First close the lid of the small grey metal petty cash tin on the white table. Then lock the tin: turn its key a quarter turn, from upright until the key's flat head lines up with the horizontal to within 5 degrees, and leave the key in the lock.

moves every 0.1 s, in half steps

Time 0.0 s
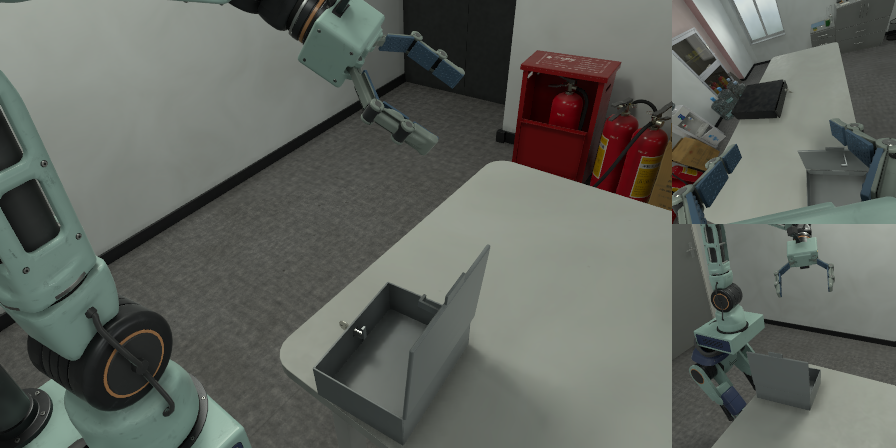C537 R529572395578558476464509407138e431511338

R500500500500500500460
R500502496506502499460
R500506491516504501460
R499512480530510502460
R499520471547518503460
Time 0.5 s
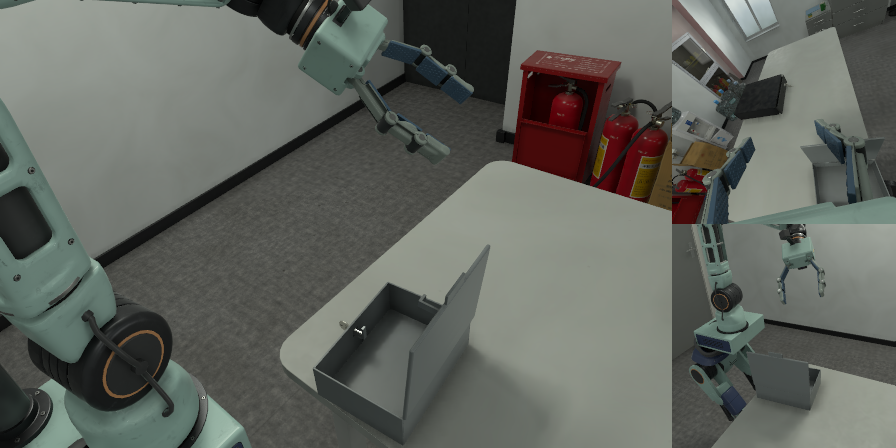C537 R529574392576562481459524412095e429511335

R500524466557524506460
R500528464563526508460
R498530465562528511460
R498530465559528514460e477510451
R499532467558530517473
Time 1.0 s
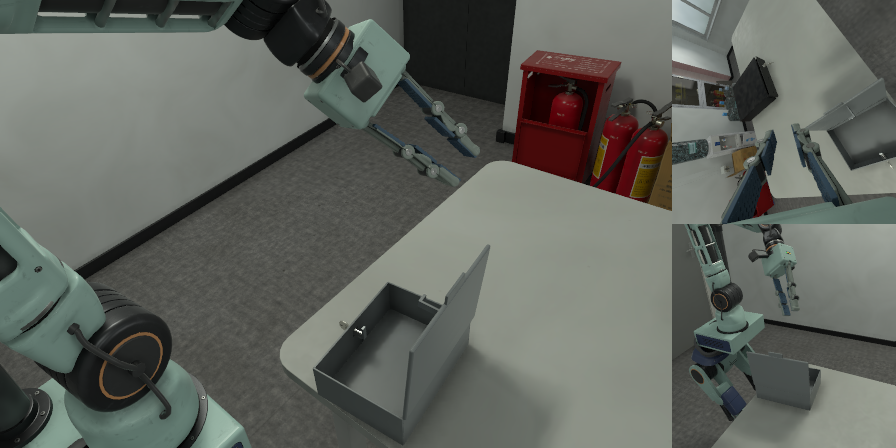C537 R529582383567574502436560452022e421513321

R500534469558532520500
R499534467557534522500
R499534467555534523500
R500534469552536527500
R498538470552536531500
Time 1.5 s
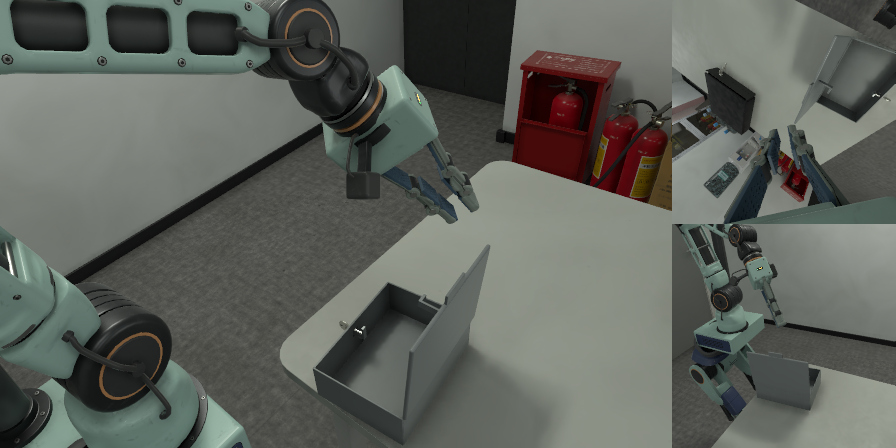C537 R528592374554581523416553509017e418515313

R499538471549536533500
R499538471547536534500
R498538474542536537500
R498538474540536538500
R500530482530528532500
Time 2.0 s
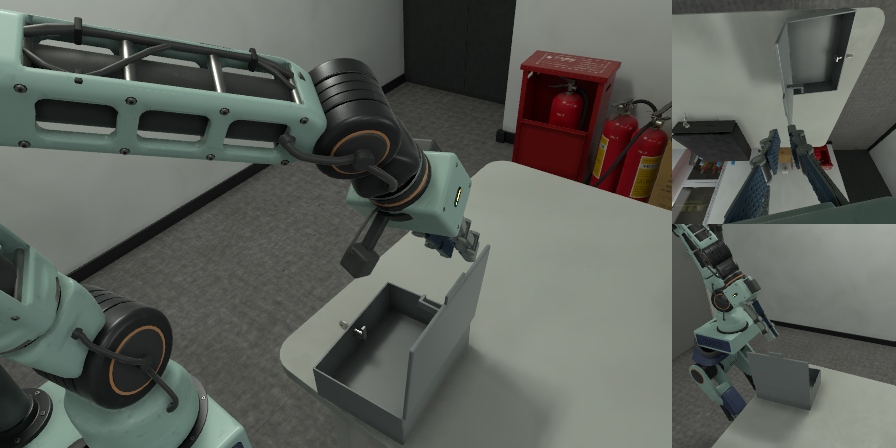C537 R528602367537583542416511553017e423516308

R499522489521518523500
R500512496511510512500
hold
hold
hold
R499502498
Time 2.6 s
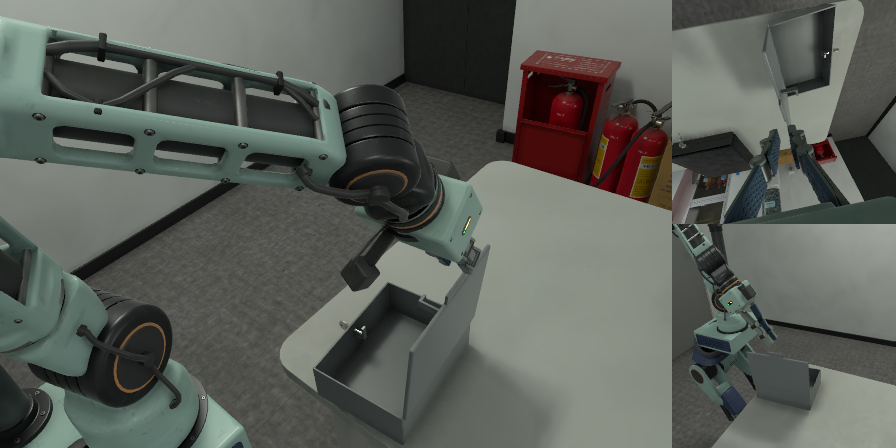C537 R528604366533583545419500559017e426516307

R497508499
R496518497
R495536498
R493550499500498500500
R496552500
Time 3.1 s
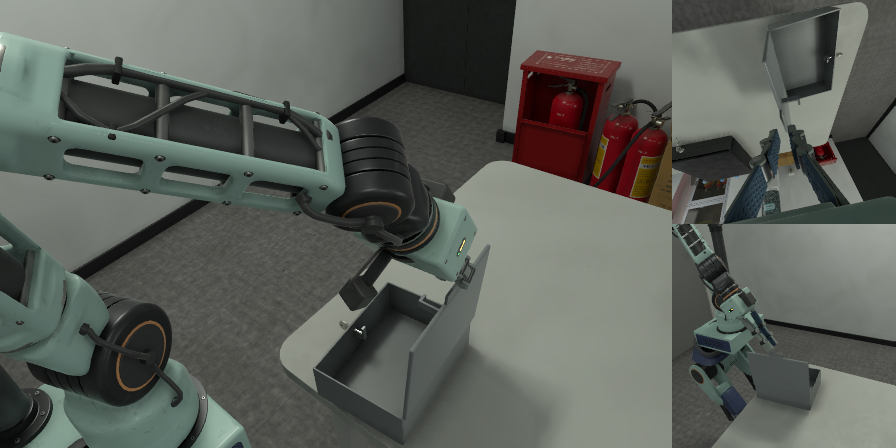C537 R526612366533583545419500559017e428516307

R496548502496500502500
R486534512490500503500
R473520523483500502500
R459512530474502502500
R454510537471502504500
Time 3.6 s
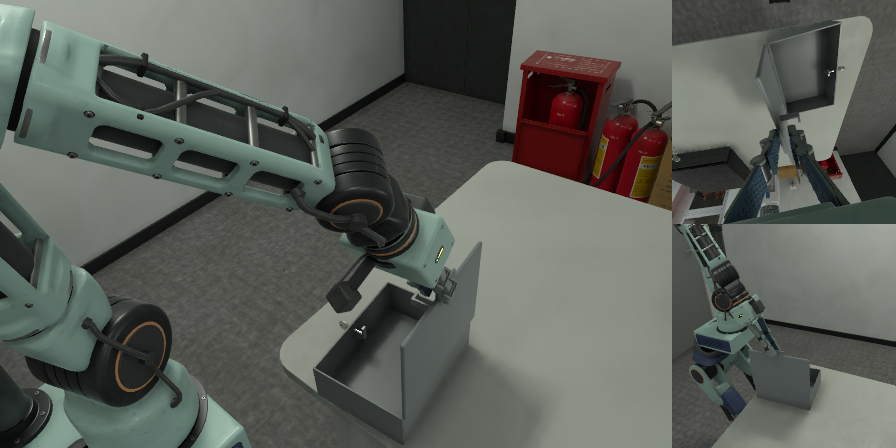C537 R521620370532588535419506558017e428513316

R446514544468502503500
R443520547465504502500
R441526546463506494500
R442534546460506484500e512494545
R444538540460506476500e528494555
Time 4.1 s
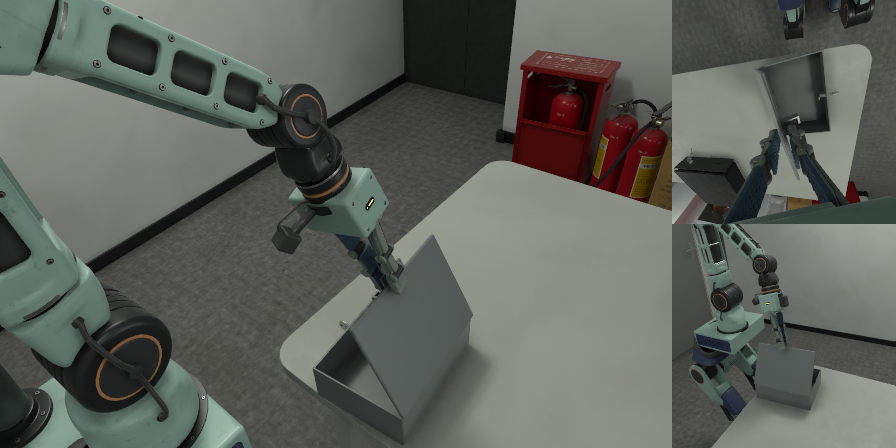C537 R506626381536593502423529556017e427511330

R448544538462506470500
R452550534467504467500
R457554529471504466500
R457562527472502463500
R461566525474500462500
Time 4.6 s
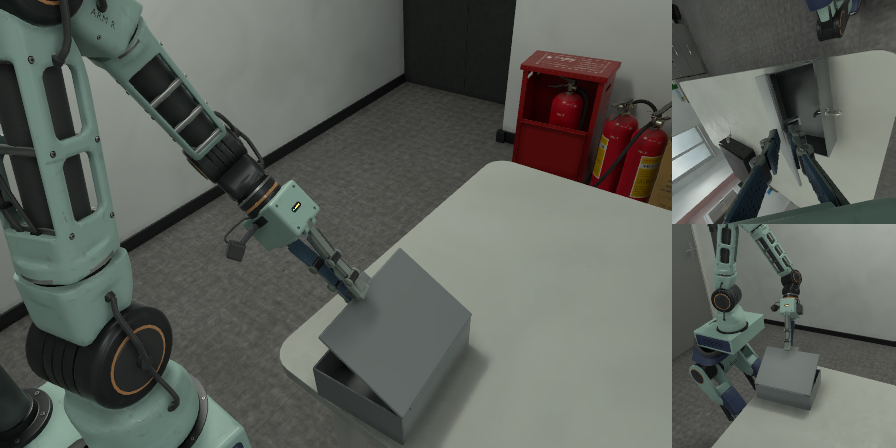C537 R493640390563572473440568542017e440514362

R469564518477500465500
R473558514479500468500
R484544508484500479500
R492526502492502488500
R497510499497502495500
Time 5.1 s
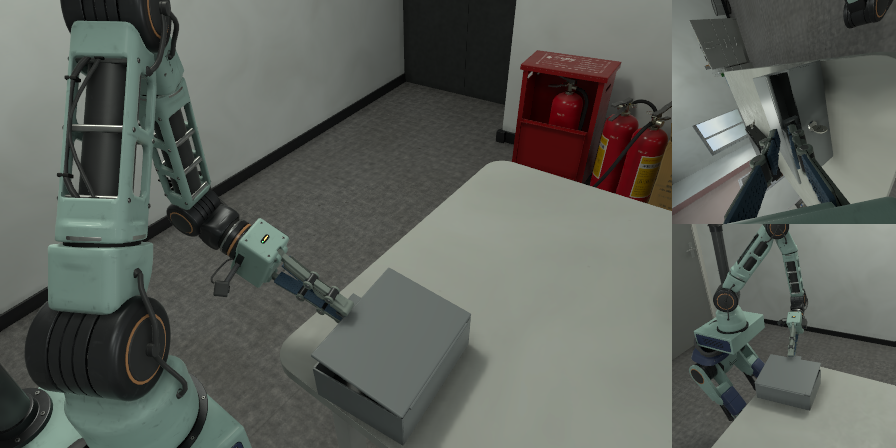C537 R487653393579549463460587529017e441533398

hold
R499500498
hold
hold
hold
